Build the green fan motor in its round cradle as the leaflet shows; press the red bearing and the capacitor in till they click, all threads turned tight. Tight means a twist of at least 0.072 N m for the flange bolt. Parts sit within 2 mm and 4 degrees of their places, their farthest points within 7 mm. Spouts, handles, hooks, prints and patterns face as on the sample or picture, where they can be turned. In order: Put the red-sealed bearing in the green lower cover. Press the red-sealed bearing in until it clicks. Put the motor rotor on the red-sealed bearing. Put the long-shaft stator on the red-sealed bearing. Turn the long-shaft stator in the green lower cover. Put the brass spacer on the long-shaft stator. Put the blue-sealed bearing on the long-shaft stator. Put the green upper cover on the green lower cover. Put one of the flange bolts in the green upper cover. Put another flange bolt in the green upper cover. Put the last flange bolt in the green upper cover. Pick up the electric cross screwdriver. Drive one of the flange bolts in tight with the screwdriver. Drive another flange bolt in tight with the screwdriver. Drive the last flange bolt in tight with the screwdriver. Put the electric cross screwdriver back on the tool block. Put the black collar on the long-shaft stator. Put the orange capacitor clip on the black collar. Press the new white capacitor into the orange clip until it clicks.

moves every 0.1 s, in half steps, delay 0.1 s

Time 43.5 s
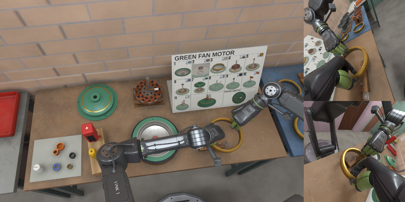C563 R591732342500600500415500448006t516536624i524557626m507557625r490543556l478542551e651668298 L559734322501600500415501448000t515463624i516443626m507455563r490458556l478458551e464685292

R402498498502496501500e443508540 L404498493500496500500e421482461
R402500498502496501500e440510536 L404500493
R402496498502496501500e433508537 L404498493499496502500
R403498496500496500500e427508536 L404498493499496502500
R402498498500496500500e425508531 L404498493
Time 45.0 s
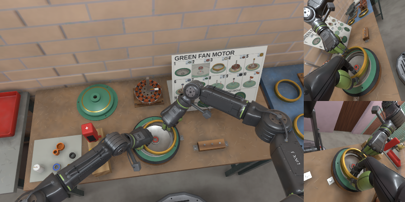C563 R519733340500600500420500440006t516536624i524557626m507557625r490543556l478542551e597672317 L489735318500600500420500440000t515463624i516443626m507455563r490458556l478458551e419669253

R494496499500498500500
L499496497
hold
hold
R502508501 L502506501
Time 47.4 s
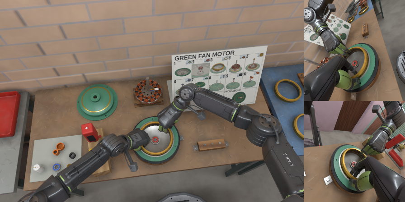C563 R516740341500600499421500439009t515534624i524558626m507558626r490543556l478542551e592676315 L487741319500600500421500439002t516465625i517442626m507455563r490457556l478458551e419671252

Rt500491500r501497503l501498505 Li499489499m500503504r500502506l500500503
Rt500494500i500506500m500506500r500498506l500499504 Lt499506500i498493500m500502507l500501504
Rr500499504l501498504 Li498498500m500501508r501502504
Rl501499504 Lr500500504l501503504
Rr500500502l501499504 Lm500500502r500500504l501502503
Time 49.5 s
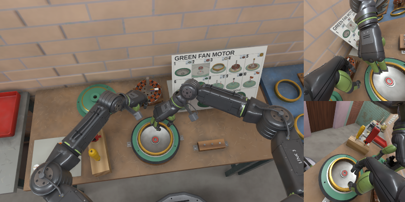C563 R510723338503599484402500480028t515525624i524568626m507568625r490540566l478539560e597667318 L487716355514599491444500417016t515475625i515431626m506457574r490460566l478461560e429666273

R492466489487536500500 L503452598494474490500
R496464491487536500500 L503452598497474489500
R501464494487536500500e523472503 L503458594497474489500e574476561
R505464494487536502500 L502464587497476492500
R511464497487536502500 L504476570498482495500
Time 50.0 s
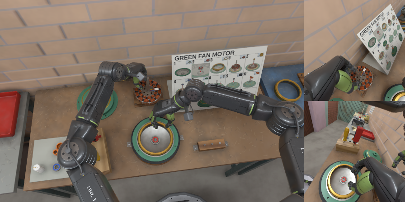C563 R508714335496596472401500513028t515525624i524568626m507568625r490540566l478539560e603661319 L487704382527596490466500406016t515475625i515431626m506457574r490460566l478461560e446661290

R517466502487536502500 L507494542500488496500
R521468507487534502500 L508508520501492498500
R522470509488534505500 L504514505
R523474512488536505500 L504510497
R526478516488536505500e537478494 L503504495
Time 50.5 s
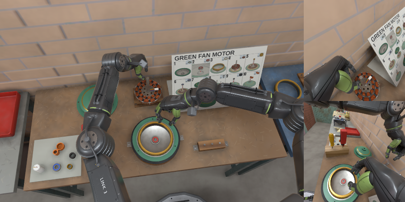C563 R512705337482592464410500544028t515525624i524568626m507568625r490540566l478539560e613655318 L488704391530595492474500403016t515475625i515431626m506457574r490460566l478461560e458659297

R526482520489536508500e535482493
R525486525491536509500e534486491
R522490527491534509500e526490493
R519494528491534509500e519490494
R516496531491536509500
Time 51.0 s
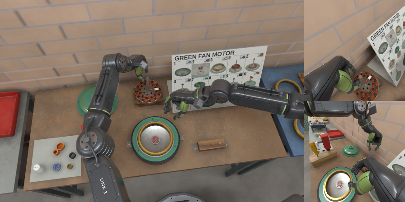C563 R518701344463586464430500571028t515525624i524568626m507568625r490540566l478539560e623650316 L488704391530595492474500403016t515475625i515431626m506457574r490460566l478461560e458660297

R514504530491536509500
R508498531494536511500
R505506530494536511500
R500508530494536512500
R497510528495536513500
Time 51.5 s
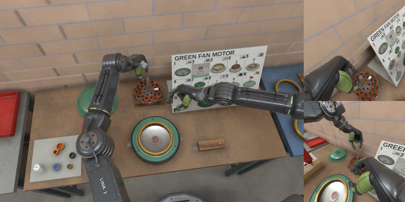C563 R520702353445579474457500590028t515525624i524568626m507568625r490540566l478539560e626646315 L488705391530595492474500403016t515475625i515431626m506457574r490460566l478461560e458660297

R495512527496536512500
R492512528498536512500
R491512527498536512500
R489512526500536513500
R487512525502536514500
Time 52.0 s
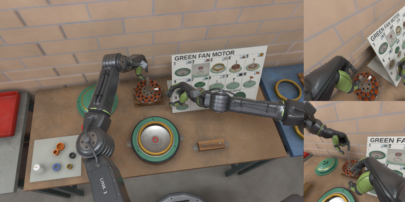C563 R517706362430571492488500599028t515525624i524568626m507568625r490540566l478539560e625658315 L488705391530595492474500403016t515475625i515431626m506457574r490460566l478461560e458660297

R487514525502538514500
R486512522502536514500e468554497
R484514521502536513500e461548497
R481514519504536513500e454548496
R479514518504536513500e449550494
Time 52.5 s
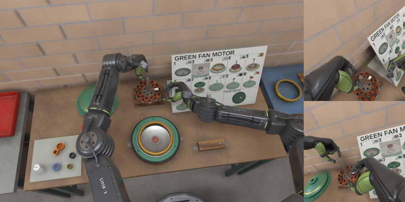C563 R513710370423562517522500598028t515525624i524568626m507568625r490540566l478539560e618674314 L488705391530595492474500403016t515475625i515431626m506457574r490460566l478461560e458660297

R479514518505536512500e444548491
R479514518505536512500e439542491
R479514518507536513500e436538489
R477514517508534511500e430532486
R478514516508532511500e429526485
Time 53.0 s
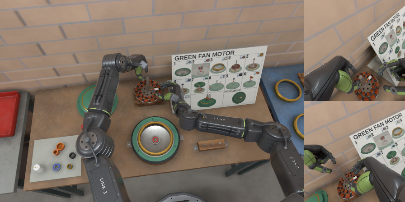C563 R507714377427552545553500585028t515525624i524568626m507568625r490540566l478539560e603686312 L488705391530595492474500403016t515475625i515431626m506457574r490460566l478461560e458660297

R481512515509530509500e431526482
R485510512506526505500e438524481
R485508510504518505500
R488508510503510504500
R491506509
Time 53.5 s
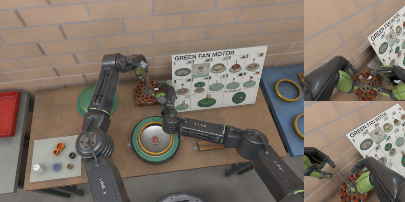C563 R502718381436544563570500571028t515525624i524568626m507568625r490540566l478539560e587692307 L488705391530595492474500403016t515475625i515431626m506457574r490460566l478461560e458660297

R495502506
hold
hold
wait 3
R505498498 L505498496
L507498495
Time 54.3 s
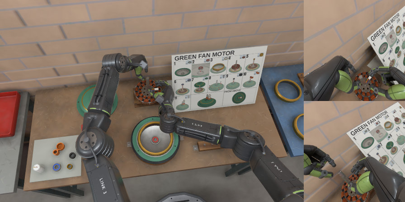C563 R501719383437544564571500571028t515525624i524568626m507568625r490540566l478539560e584692307 L488705391530595492474500403016t515475625i515431626m506457574r490460566l478461560e458660297

hold
R503498499
hold
R501498498 L502498496
R494502503 L502508496
R485508508 L503520495
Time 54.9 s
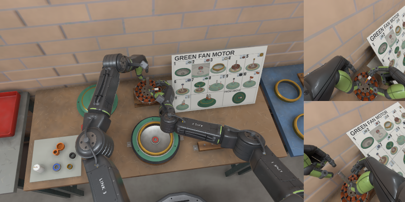C563 R501719383437544564571500571028t515525624i524568626m507568625r490540566l478539560e584692307 L489705391530595492474500403016t515475625i515431626m506457574r490460566l478461560e458660297

R480510512 L505528494
R482510513 L507526495
R485508512 L510524494
R489506512 L512518495
R493504510 L509514496
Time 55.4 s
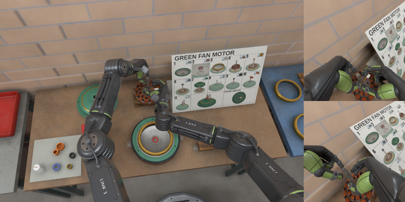C563 R496722386437544563571500571028t515525624i524568626m507568625r490540566l478539560e576691305 L489712390530595492474500403016t515475625i515431626m506457574r490460566l478461560e458664296

R495502506 L507510495
R497500501 L505504496
hold
hold
hold
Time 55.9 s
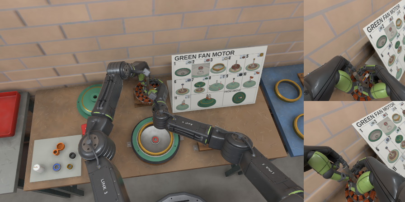C563 R494723388437544563571500571028t515525624i524568626m507568625r490540566l478539560e572690304 L490715390530595492474500403016t515475625i515431626m506457574r490460566l478461560e458666296

Rt500504501i500494500m500494500 Lt500494500i500506500
hold
Rt500504500i500494500m500494500 Li500506500
Rt500506500i500494500m500494500 Lt500495500i501506500
Ri500494500m500494500 Lt500496500i501506500
Rt500505500i500494500m500494500 Lt500495500i501506500
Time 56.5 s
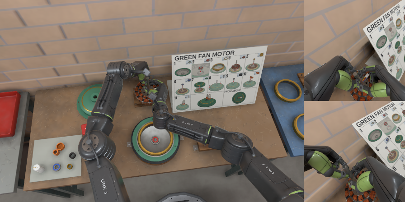C563 R494723388437544564571500571014t515531625i524560626m507560626r490540566l478539560e572690304 L490715390530595492474500403005t515468625i516439626m506457574r490460566l478461560e458666296

Rt500505499i500498499m499500499 Lt500497499i500505499
Rt500510497i499494498m499494497r500500499l500501499 Lt501485495i502515494m500500498r500500498l501499498
Rt502521492i498489495m499489494r500500497l501500498 Lt503475489i505525488m500500497r500500497
Rt503529487i497484493m499484492l501500497 Lt504471487i506529486m500500497l501500497
Rr500500497l501501497 Lm500500497r500500497l500500497
Rr500500497l501501497 Lm500500497r500500497
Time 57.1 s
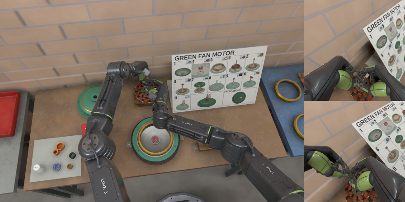C563 R494723389437544564571500571008t516535624i525557625m507558625r490540564l479539558e572690304 L490715390530595492474500403001t515465624i516442625m506456572r490460564l479460557e458666296

Rr500500497 Lm500500497r500500497l500500498
Rr500500497l500500498 Li506529486m500500497r500500497l501499498
hold
Ri495485494r500501497l500500498 Lm500500497r500499497l500499498
R504496497502500501500
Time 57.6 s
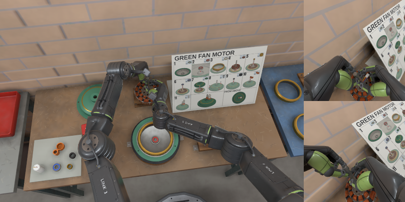C563 R494723388437544564571500570008t516535624i525557625m506558625r490540559l479540554e572690304 L490715390530595492474500403001t515465624i516442625m506456568r490460559l479460554e458666296

Ri496484494m499485493r500501498l500501498 Lm500500497l500500498
hold
Lm500500497r500499499l500499499
Rr499501499l500501499
hold
R505496496 Lm500499499r499499499
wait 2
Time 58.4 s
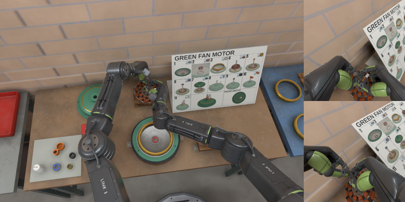C563 R494723388437544564571500570008t515535624i524557626m507558625r490542556l478542551e572690304 L490715390530595492474500403001t515465624i516442625m506455562r490458556l478458551e458666296

R505490496 L503492495
R504486497 L503486495
R504482497 L502482496
R502480496 L502480496
hold
R503488495
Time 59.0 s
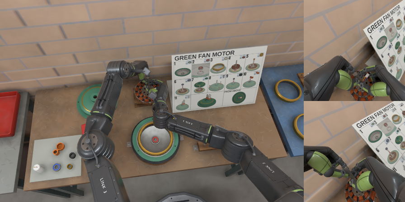C563 R494722389437544564571500570008t514534624i523557626m507557625r490542556l478542551e573690304 L490714390530595492474500403002t515465624i516442626m506455562r490458556l478458551e458665296

L503490495
hold
R505490496 L505488496
R503478495 L503476495
R503462495t505529487m498486493r500501499e503482511 L503462495
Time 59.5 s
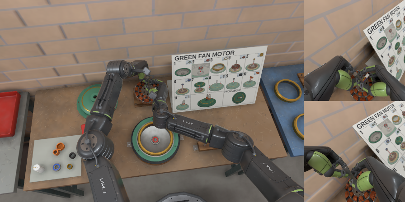C563 R494722389437544564571500570008t515534624i523557626m507557625r490542556l478542551e573690304 L491713390530595492474500403002t515465624i516442626m506455562r490458556l478458551e458665296

R504446493 L501440494
R506436489500498500500 L502434488500498500500
R511450470500490500500e537488519 L505448469502490501500e460476481
R515472449500482500500e558498519 L507468447502482501500e435482464
R516486434500476500500e568508513 L507482431502476501500e430486457
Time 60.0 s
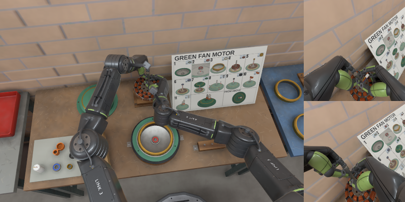C563 R495710386435544562569500572008t515534624i523557626m506557625r490543556l478542551e579686308 L491702388530595493477500403002t516465624i516443625m506455562r490458556l478458551e452659294

R520492423500472500500e575514508 L510488417500472500500e433486451
R522496415501468503500e578514502 L512490407500468500500e438484450
R522498410499466502500e577512500 L513492405502466501500t502471487r500499500e448488453
R522496410500468500500e572516492 L512490407502466501500e459492458
R521498412500466500500e567516488 L511490406500466500500e469496464
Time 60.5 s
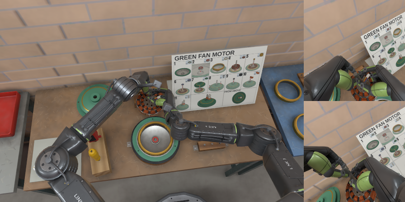C563 R498709365421544543548500588008t515534624i524557626m506557625r490543556l478542551e599689310 L495701366531595501502500400002t516465624i516442626m506455562r490458556l478458551e434655280

R521496412499466502500e565506489 L511490406501466498500e475498471
R521498412499466502500e561498491 L512492407503466499500e483500477
R521500416499468502500e555496490 L511492411502468501500e490502485
R517498428499472502500e545496492 L510490424500472500500e496502495
R515498440500478500500e535496493 L507490438500476500500
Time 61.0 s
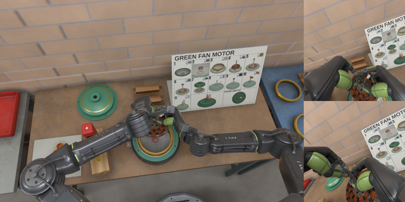C563 R502709341412544518520500598008t515534624i524557626m506557625r490543556l478542551e616691307 L499701341530595510532500405002t516465624i516443625m506455562r490457556l478458551e427656272

R512504456500482500500e526498493 L504496454500482500500
R510506472499488502500e520500492 L501500471502488501500
R508510484m499487494e510504494 L501504485
R506510492500498500500e505504496 L498502495499498502500
R505506496e502502496 L496498498
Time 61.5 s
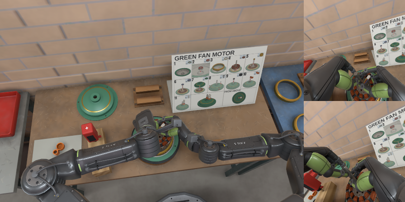C563 R504711331410544506506500600008t515534624i524557626m506557625r490543556l478542551e622691306 L501703330528595514545500410002t516465624i516443625m506455562r490457556l478458551e427657272

Re503500499
hold
hold
R504514502 L496506503
R501530503t504528488i497483492 L495524504
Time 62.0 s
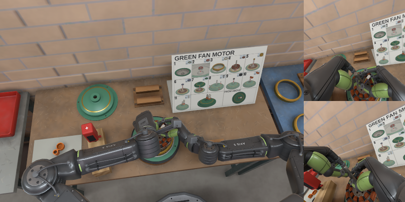C563 R504712330410544505506500600008t515534624i524557626m506557625r490543556l478542551e622691305 L501704330528595513545499410002t516466624i516443625m506455562r490457556l478458551e428657272

R502534501 L495526504
R502526501 L496518503
R503520499e498508495 L497512501
R504516497e500506496 L497510501
R504514497e501508494 L497508501
